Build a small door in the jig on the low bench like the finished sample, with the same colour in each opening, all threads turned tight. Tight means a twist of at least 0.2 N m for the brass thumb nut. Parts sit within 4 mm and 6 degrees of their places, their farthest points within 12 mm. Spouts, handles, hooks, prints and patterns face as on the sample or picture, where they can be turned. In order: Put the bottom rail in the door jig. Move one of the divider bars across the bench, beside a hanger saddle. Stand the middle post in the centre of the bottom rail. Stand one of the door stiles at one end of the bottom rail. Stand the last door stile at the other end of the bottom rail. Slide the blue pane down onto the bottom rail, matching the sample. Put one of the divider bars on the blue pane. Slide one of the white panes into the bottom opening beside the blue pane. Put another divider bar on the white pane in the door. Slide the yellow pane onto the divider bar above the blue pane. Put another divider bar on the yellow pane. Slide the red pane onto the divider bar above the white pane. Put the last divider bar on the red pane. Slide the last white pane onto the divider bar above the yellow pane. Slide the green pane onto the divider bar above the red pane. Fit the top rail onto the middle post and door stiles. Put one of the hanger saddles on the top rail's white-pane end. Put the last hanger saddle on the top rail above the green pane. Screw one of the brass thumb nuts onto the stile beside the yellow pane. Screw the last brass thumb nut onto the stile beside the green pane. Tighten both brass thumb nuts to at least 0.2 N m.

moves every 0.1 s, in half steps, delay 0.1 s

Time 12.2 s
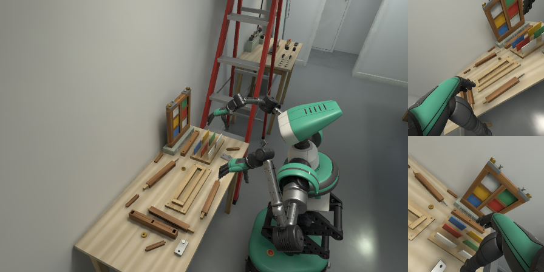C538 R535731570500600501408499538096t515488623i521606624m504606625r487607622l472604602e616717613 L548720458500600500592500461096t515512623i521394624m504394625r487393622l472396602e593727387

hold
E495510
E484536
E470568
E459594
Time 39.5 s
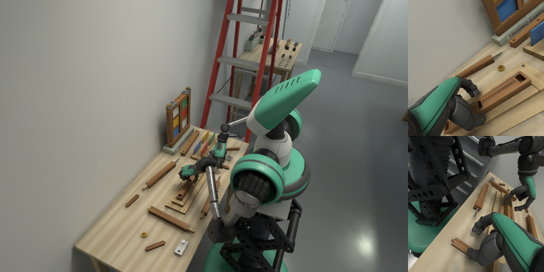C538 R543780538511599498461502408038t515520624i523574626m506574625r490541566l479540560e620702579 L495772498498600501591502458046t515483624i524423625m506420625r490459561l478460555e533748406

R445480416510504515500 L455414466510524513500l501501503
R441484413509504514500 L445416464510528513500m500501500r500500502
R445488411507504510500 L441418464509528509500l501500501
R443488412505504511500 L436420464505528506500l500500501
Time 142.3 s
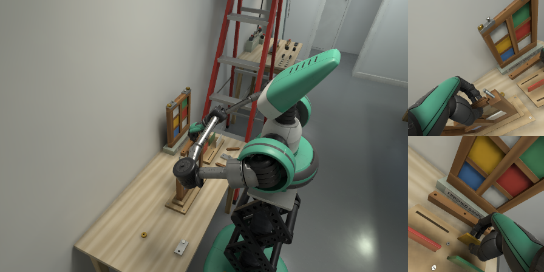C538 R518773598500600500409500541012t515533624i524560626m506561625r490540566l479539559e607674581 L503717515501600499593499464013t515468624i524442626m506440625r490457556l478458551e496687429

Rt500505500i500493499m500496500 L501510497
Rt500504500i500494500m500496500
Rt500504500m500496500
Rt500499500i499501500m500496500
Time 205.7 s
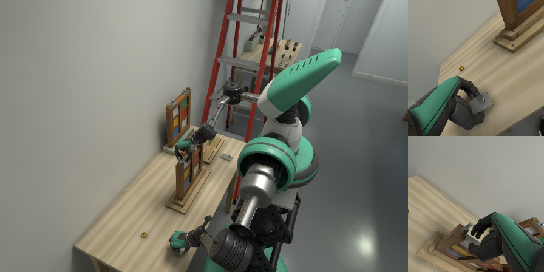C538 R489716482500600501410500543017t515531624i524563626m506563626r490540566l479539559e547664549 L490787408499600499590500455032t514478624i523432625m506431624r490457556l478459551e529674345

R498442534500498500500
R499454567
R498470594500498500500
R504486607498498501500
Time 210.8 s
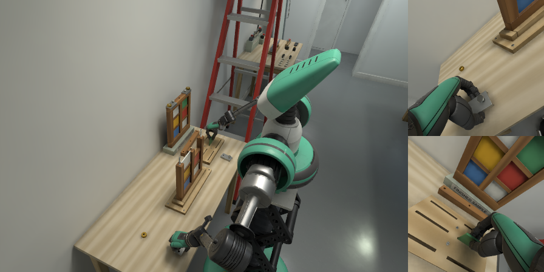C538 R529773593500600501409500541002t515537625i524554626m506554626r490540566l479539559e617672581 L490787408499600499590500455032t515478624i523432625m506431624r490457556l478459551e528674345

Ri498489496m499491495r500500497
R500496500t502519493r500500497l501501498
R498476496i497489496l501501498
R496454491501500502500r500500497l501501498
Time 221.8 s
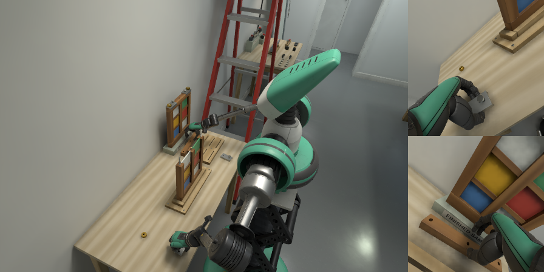C538 R495774595480598508408479534037t515521625i524573626m506573625r490541566l479539560e600692574 L490787408499600499590500455032t515478624i523432625m506431624r490457556l478459551e528674345

hold
hold
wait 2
R500510500
R500522500
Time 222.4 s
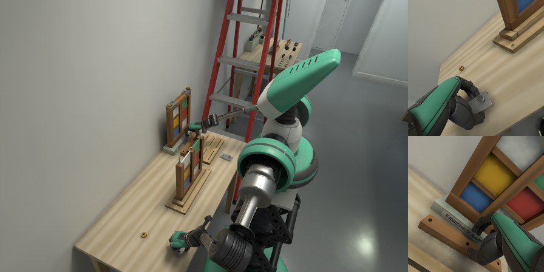C538 R495774595480598508409479534037t515521625i524573626m506573625r490541566l479539560e600693574 L490787408499600499590500456032t515478624i523432625m506431624r490457556l478459551e528674345

R499528498
R499526498
R498526501
R498524501502500499500
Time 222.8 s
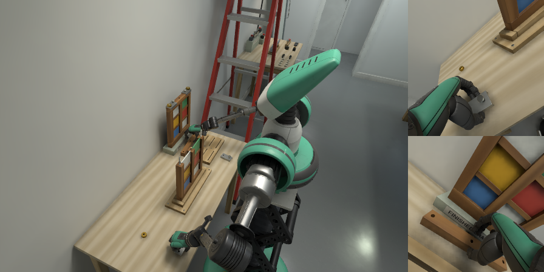C538 R495779594480598508408479534037t515521625i524573626m506573625r490541566l479539560e599696572 L490787408499600499590500456032t514478624i523432625m506431624r490457556l478459551e528674345

R499516498499500494500
R501510497496500486500
R500508500493500481500m501502501
R501506502492500477500
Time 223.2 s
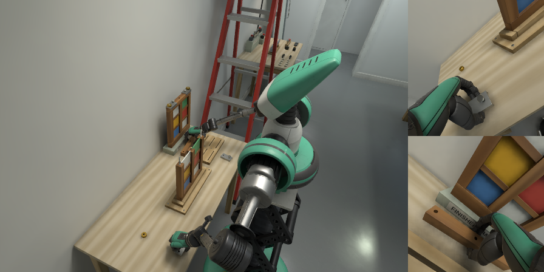C538 R495783594484599507408483534036t515521625i524573626m506571625r490541566l479539560e595696571 L490787408499600499590500456032t514478624i523431625m506431624r490457556l478459551e528674345

R500506500492500479500m501504501
R500506500494500483500e468480502
R500506500495500489500t500504500i500496500m500501501
R498504501t500506500i500494500m500501500
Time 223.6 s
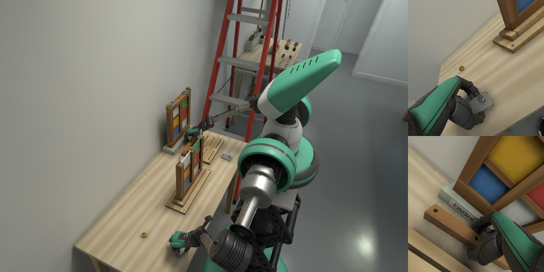C538 R496784594498600502406497535036t515521625i524573626m507570625r490541566l479539560e588690573 L490787408499600499590500456032t514478624i523431625m506431624r490457556l478459551e528674345

Ri500494500m499501500
Rt500505500i500493500
Rt500501500i500498500m500501501
Rt501508498i499496499m500497500r500500499l500501499
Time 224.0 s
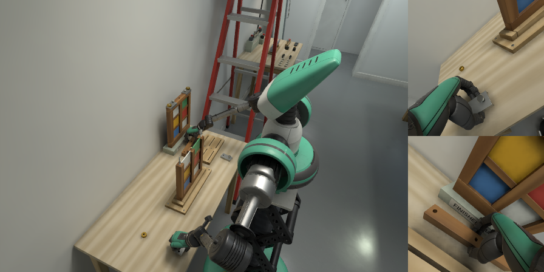C538 R496784594498600501406498535028t515525625i524567626m506568625r490541566l479539560e588690573 L490787408499600499590500456032t514478624i523431625m506431624r490457556l478459551e528674345

Rt502516495i498493497m500494498r500500497l500500497
Rt502522494i498490497m499492497l501500497
Rr500500497l501500497
Rt502521494i499489497m499492497r500500497l501501497
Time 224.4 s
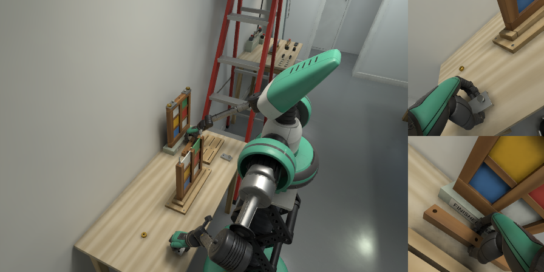C538 R496784594499600501406498535025t515526624i523566625m506566625r490540563l479539557e588690572 L490787408499600499590500456032t514478624i523431625m506431624r490457556l478459551e528674345

Rm500492497
Rt502520494r500500497l500500498
Rr500501497l500500498
R500500500
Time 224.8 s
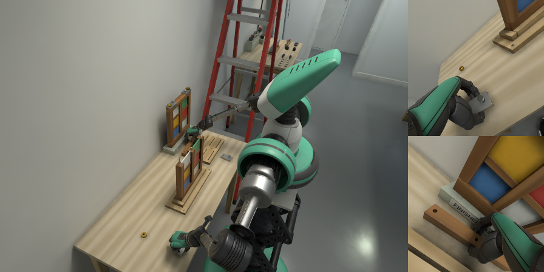C538 R496784594499600501406499535025t515526624i524566625m506566625r490540560l479540554e588690572 L490787408499600499590500456032t514478624i523431625m506431624r490457556l478459551e528674345

R499482498r500501497l500501498
R499458494
R501434475
R503424454501500502500r500501499l500501499
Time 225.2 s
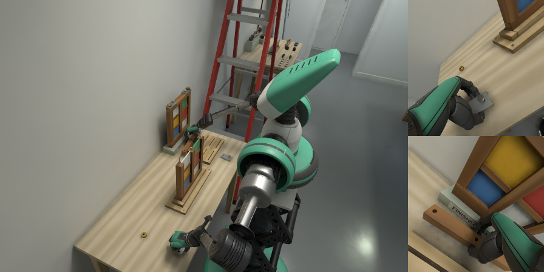C538 R496778593499600501406499535025t515527624i524566625m507566625r490541557l478541552e590688574 L490787408499600499590500456032t514478624i523432625m506431624r490457556l478459551e528674345

R501416442
R501416437499500503500
R500418434
R499420432498500501500
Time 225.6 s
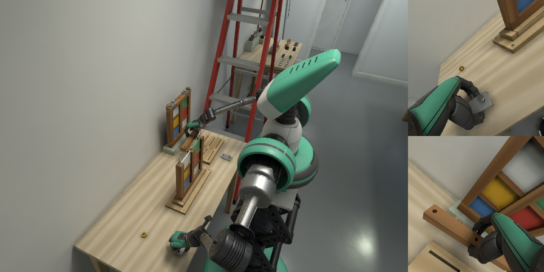C538 R496759579497600501407497536025t515527624i524566625m507566625r490542557l478541551e599681579 L490787408499600499590500456032t514478624i523432625m506431624r490457556l478459551e528674345

R499420432498500501500e509472509
R498420430499500503500
R497422428
R496424427
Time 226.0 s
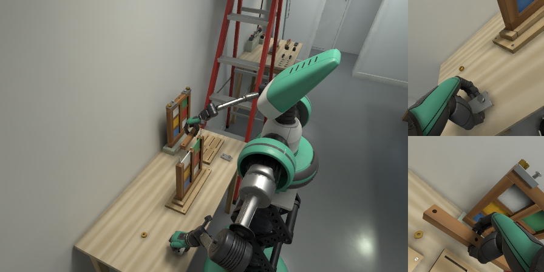C538 R496744566495600501407495536025t515526624i524566625m507566625r490542557l478541551e600677580 L490787408499600499590500456032t514478624i523432625m506431624r490457556l478459551e528674345

R494426427
R494426427498500501500
R495426425
R495426425
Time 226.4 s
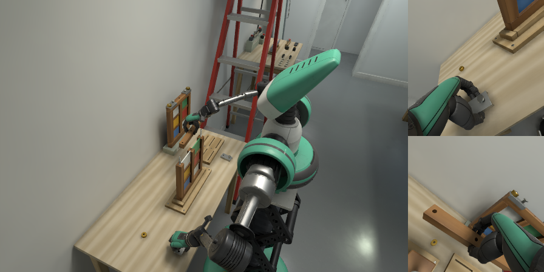C538 R495728550495600501407495536025t515527624i524566625m507566625r490542557l478541551e597675580 L490787408499600499590500456032t514478624i523432625m506431624r490457556l478459551e528674345

R495430425e455484493
R495430423498500501500e449480491
R494430421
R495432420
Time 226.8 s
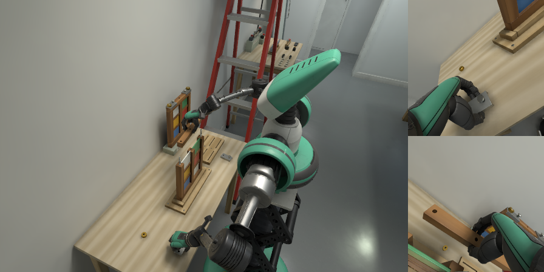C538 R494713533494600500407495536025t515527624i524566625m507566625r490542557l478541551e588672579 L490787408499600499590500456032t514478624i523432625m506431624r490457556l478459551e528674345

R495434420497500499500
R497436419497502499500
R498440417497502499500
R502446415496502497500
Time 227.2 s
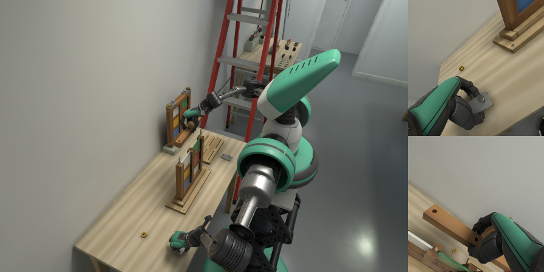C538 R493699516494600499407495537025t515527624i524566625m507566625r490542557l478541551e574668574 L490787408499600499590500456032t514478624i523432625m506431624r490457556l478459551e528674345

R512470423496502495500e445482464
R521494437496504495500
R520518464
R510530489499500498500
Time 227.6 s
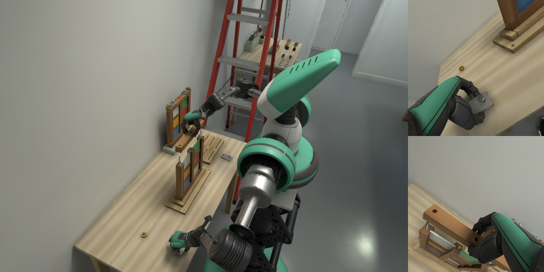C538 R496694500497600496408499539025t515527624i524566625m507566625r490542557l478541551e562665566 L490787408499600499590500456032t514478624i523432625m506431624r490457556l478459551e528674345

R502522499499500498500
R500506500
hold
hold
hold
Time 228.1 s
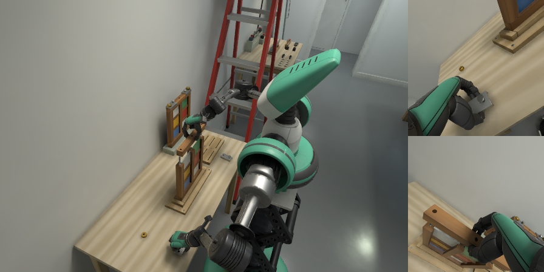C538 R497698500498600496408500540025t515527624i524566625m507566625r490542557l478541551e562668565 L490787408499600499590500456032t514478624i523432625m506431624r490457556l478459551e528674345

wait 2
R498498501
R496498502500502500500
R497500504
R498506501
R500510500
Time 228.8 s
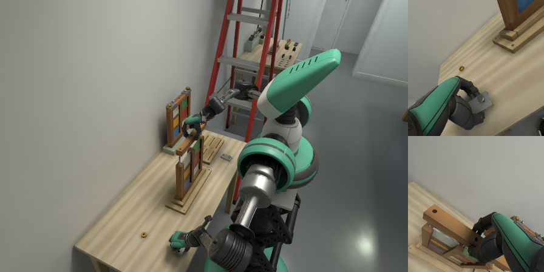C538 R497698500498600496409500540025t515527624i524566625m507566625r490542557l478541551e562668565 L490787408499600499590500456032t514478624i523432625m506431624r490457556l478459551e528674345

R500508500 Lt503480495m499509497
R500504500
hold
hold
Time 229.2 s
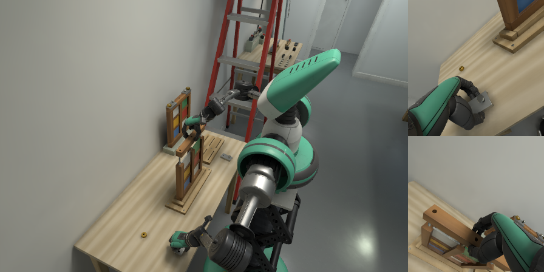C538 R497700500498600496409500540025t515527624i524566625m507566625r490542557l478541551e562668565 L490787408499600499590500456032t514478624i523432625m506431624r490457556l478459551e528674345

hold
hold
hold
hold
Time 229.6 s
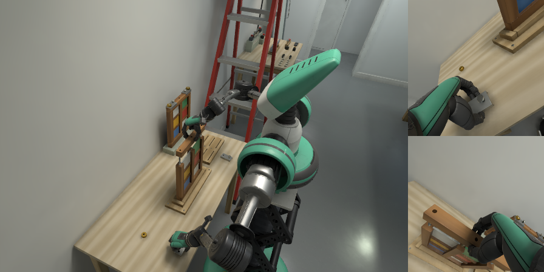C538 R497700500498600496409500540025t515527624i524566625m507566625r490542557l478541551e562668565 L490787408499600499590500455032t514478624i523432625m506431624r490457556l478459551e528674345

R498502496502500499500
R497504493504500498500
R497506493505500497500
R498508496505500497500
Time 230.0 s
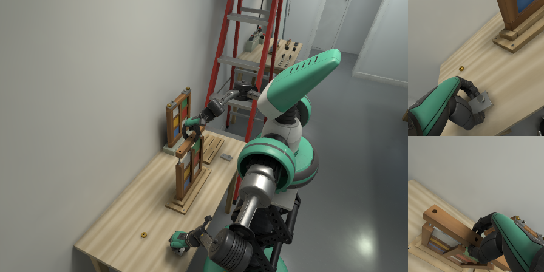C538 R496701499499600498409500540025t515527624i524566625m507566625r490542557l478541551e560668564 L490787408499600499590500455032t514478624i523432625m506431624r490457556l478459551e528674345

R499506498
hold
hold
hold
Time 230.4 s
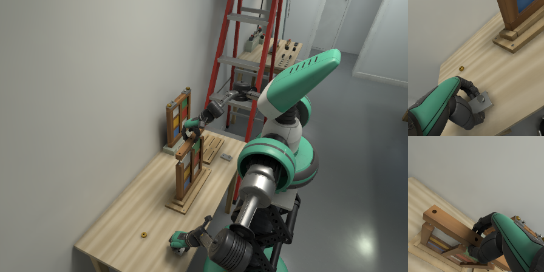C538 R496702499500600499409500540025t515527624i524566625m507566625r490542557l478541551e560669564 L490787408499600499590500455032t514478624i523432625m506431624r490457556l478459551e528674345

hold
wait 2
R500512500t502528490i498486496m499487495r499501499
R501526502t502530489i498485495m499486494
R503530501t502531489i498484495m499485494
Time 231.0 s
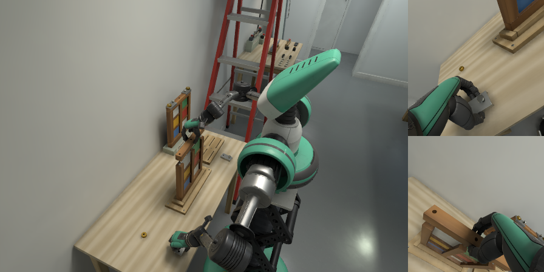C538 R496704499499600499409500540024t515527624i524566625m506566625r490543556l478541551e560669564 L490787408499600499590500455032t514478624i523432625m506431624r490457556l478459551e528674345

R500524500
R500522500
R500520500
R500520500e503504501
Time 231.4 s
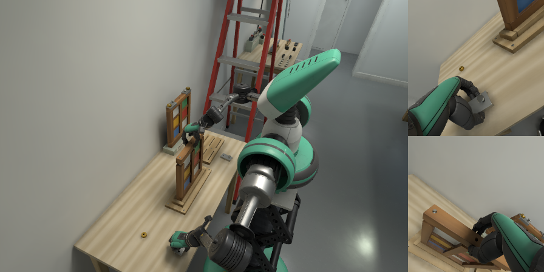C538 R496709500499600499409500540024t514527624i524566625m506566625r489543556l478541551e561672564 L490787408499600499590500455032t514478624i523432625m506431624r490457556l478459551e528674345

R501528502502500499500e503504501
R501530502e503508501
R501530502t502524493i498488497m500489496e502508499
R501524502t501508498i499496499m500496499e502508499
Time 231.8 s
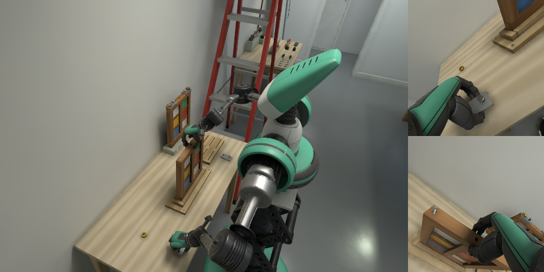C538 R496712500499600500409499540024t514527624i524566625m506566624r489543556l478541551e561672564 L490787408499600499590500455032t515478624i523431625m506431624r490457556l478459551e528674345

Rt500499500i500501500m500501500
Rt500499500i500501500
Rt500499500i500502500m500502500
Rt500498500i500502500m500502500
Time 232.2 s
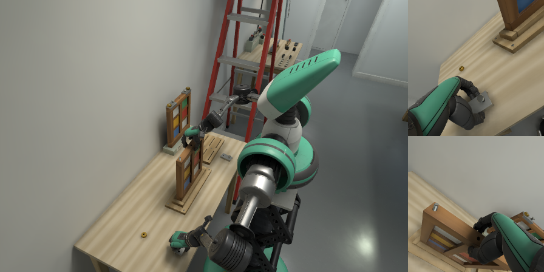C538 R497715500499600500409499540028t514524625i524567626m506568625r489543556l478541551e562673564 L490787408499600499590500455032t515478624i523432625m506431624r490457556l478459551e528674345

Rt500494500i500506500m500506500r500499501l500499501 Lt501480495
Rt501492500i500507500m500508501r500499502l500499504
Rt501495500m500505501r500498506l500499503
Rm500502500r500499504l501499505
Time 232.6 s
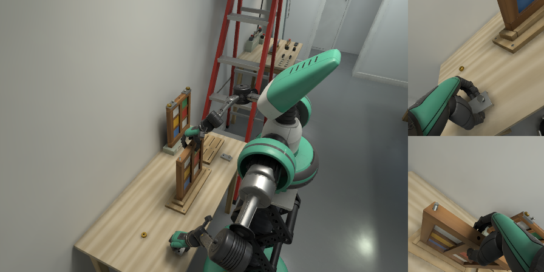C538 R497715500499600500409499540041t514518625i524574626m506574625r490542558l478540553e562674564 L490787408499600499590500455032t514478624i523432625m506431624r490457556l478459551e528674345

Rl501499504
Rr501498503l501499504
Rt500501500r501498503
Rr500499503
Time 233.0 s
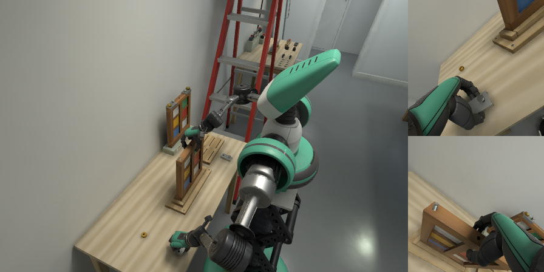C538 R497715500499600500409499540042t515518625i524575626m506575625r490540562l478539558e562674564 L490787408499600499590500456032t514478624i523432625m506431624r490457556l478459551e528674345

hold
R499496498r500501501l500500501 L499498498
R499476498500502500500r500501501 L499480498
R498456501t500497500i500502500m500503500r500501501 L495458504
R497446512500496500500t500496500i500503500m500504500 L479440521502498499500
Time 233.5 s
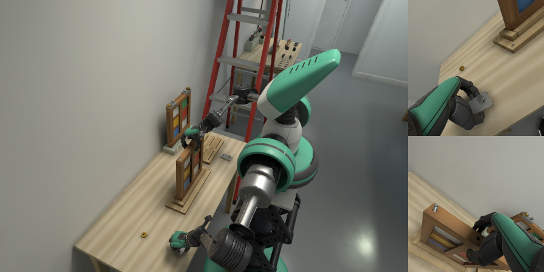C538 R496712500499600500409499541042t515518625i524575626m506575625r490540565l478539560e561672564 L490784407499600499590500456032t514478624i523431625m506431624r490457556l478459551e527670345

R494448529500490500500i500503500r500500501 L462428536
R485464562498480501500 L453422546501498497500
R479482592498470501500 L453420551502498495500
R484498603500464500500e587492552 L456418552
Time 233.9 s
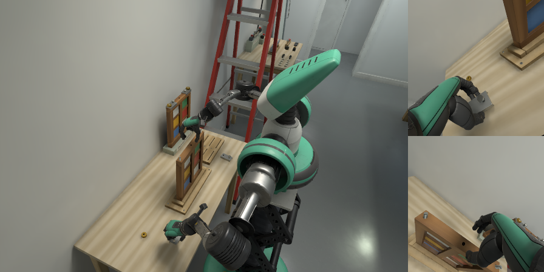C538 R495703506499600500406499534049t515515625i524578626m506579625r490540566l478539560e566669568 L483771414500600500590500457032t514478624i523431625m506431624r490457556l478459551e526665345

R492508599500462500500e584494542 L460418552503498496500
R503520590500462500500e582500534 L466418554
R512532581501462502500e582502528 L468418555503498496500
R523542573501462502500 L470416554
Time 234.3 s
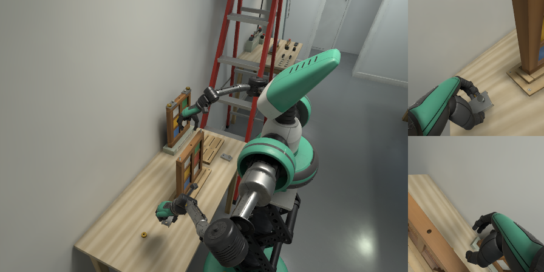C538 R493705529500600499400500503049t515515625i524579626m506579625r490540566l478539560e588668579 L473751427503600502591498458032t514478624i523431625m506431624r490457556l478459551e524665346

R532552567500462500500 L476416556502498499500
R542564562500464500500 L481416558502498499500
R552570555500464500500 L484416560501498497500
R558574548500464500500 L491416560501498497500
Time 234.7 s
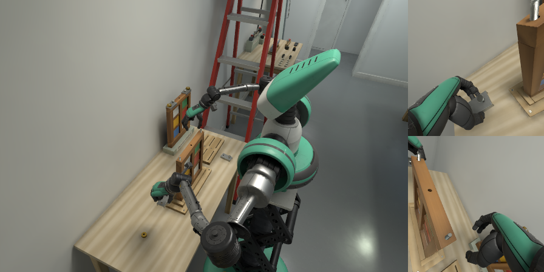C538 R499716542500600500402500479049t515515625i524579626m506579625r490540566l478539560e600669581 L469736438504600503591497460032t514478624i523431625m506431624r490457556l478459551e521672349

R562578542500464500500 L495416560
R565580535500466500500 L500416562500498500500
R567580530501468502500 L508418565e447538571
R568578527501470502500 L516422567
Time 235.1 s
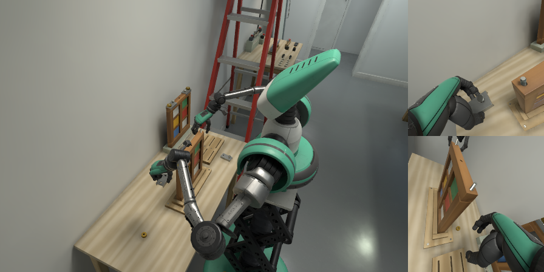C538 R513732551500600499411500454049t515515625i524579626m506579625r490540566l478539560e614670581 L467717451505600503592496461032t514478624i523431625m506431624r490457556l478459551e513685360

R570578527500472500500 L525426568499498503500
R571578524502472499500 L541434567
R574578520502472499500 L553446566497500504500
R574576520500474500500 L565470558496502506500
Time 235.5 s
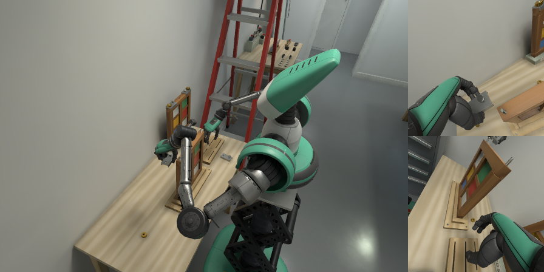C538 R530752558500600500425500434049t515515625i524579626m506579625r490540566l478539560e623670580 L474700468504600503593497462032t514478624i523431625m506431624r490457556l478459551e500690383

R574576520500474500500 L568494545496502506500e476488551
R573574519500474500500 L548516526497502504500e488486521
R569568516500476500500 L522526509498500501500
R557552513503482501500 L507520501
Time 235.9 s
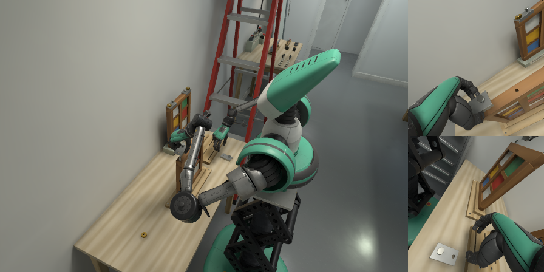C538 R544766562500600500436500423049t515515625i524579626m506579625r490540566l478539560e625672579 L485699476500600500592500461032t514478624i523431625m506431624r490457556l478459551e496688390

R540538510502488499500 L502506499
R520520506500494500500
hold
hold
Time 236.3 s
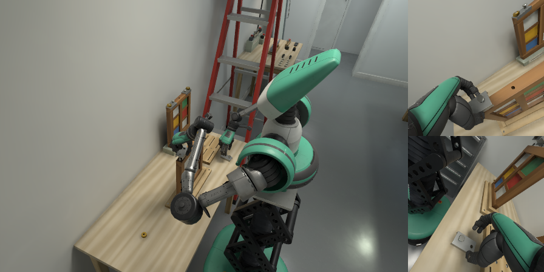C538 R553775564499600500444500417049t515515625i524579626m506579625r490540566l478539560e626673579 L486702476500600500592500462032t514478624i523431625m506431624r490457556l478459551e497689390

hold
hold
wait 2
R501514497502498499500 L499506503500502500500
R502530495 L497514504
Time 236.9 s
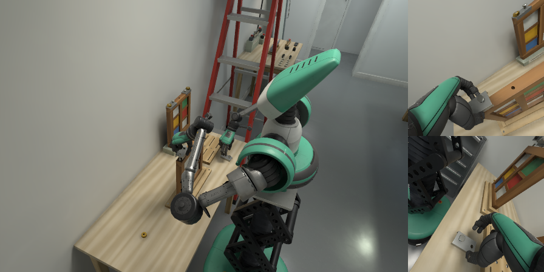C538 R553775564499600500444500417049t515515625i524579626m506579625r490540566l478539560e626673579 L486702476500600500592500462032t514478624i523431625m506431624r490457556l478459551e497689390

R503538496 L499516503501502497500
R500538500 L502514499
R500536500e482516500 L502512499500500500500
R500530500 L502510499
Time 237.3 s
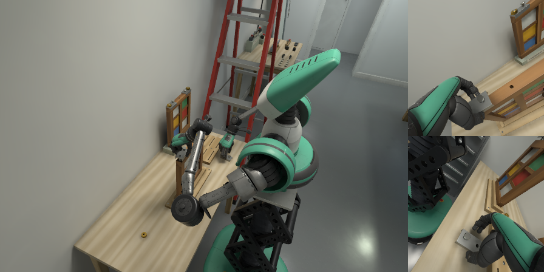C538 R553784563500600501445501416049t515515625i524579626m506579625r490540566l478539560e622678578 L486706477502600500592499460032t514478624i523431625m506431624r490457556l478459551e498691389

R500516500
R500506500 L500500500
R500500500
Rt500504500i500497500m500498500
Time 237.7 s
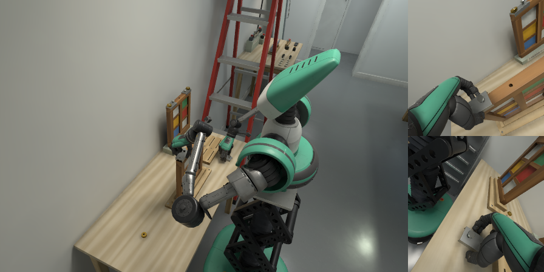C538 R553787563500600501445501416049t515515625i524578626m506579625r490540566l478539560e621679578 L486707477501600500592499460032t514478624i523431625m506431624r490457556l478459551e498691388

Rt500506500i500495500m500495500
Ri500494500
Rt500505500i500494500m500496500
Rt500504500i500494500m500496500
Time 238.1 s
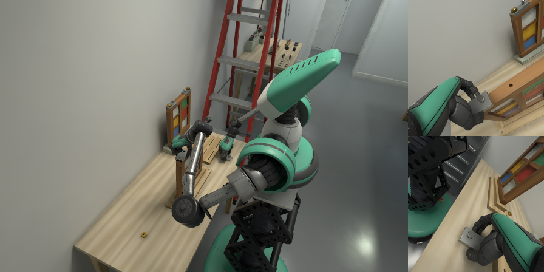C538 R553787563500600501445501416039t515520625i524574626m506574625r490540566l478539560e621679578 L486707477501600500592499460032t514478624i523431625m506431624r490457556l478459551e498691388

Rt500504500i500494500m500496500
Rt500499500i500497500m500496501
Ri500499499m500496500
Rt500503499i499497499m500500499
Rt501512498i499494499m500498499r500500499l501500499
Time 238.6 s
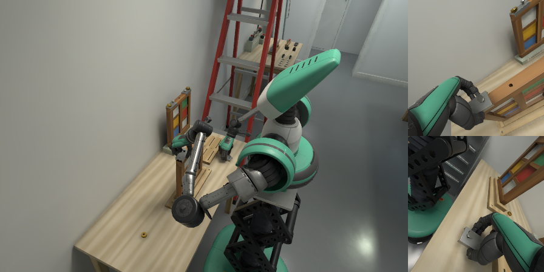C538 R553787563500600501445501416035t515519625i524570625m506570626r490540566l478539560e621679578 L486707477501600500592499460032t514478624i523431625m506431624r490457556l478459551e498691388

Rt502520496i499491499m500495498r500500497l501500497
Rt502523494i499489497m499491497
Rr500500497
Ri498488497r500500497l501500497
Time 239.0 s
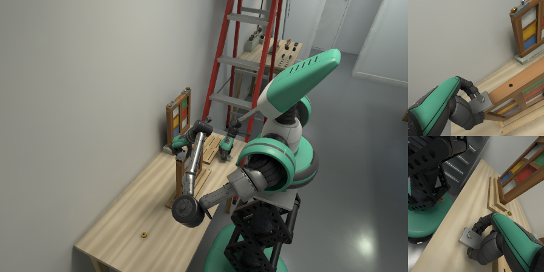C538 R553787563500600501445501416032t514523624i524569625m506570625r490540563l479539557e621679578 L486707477501600500592499460032t514478624i523431625m506431624r490457556l478459551e498691388

Rm500491497
Rr500500497
Rr500500497l500500498
hold
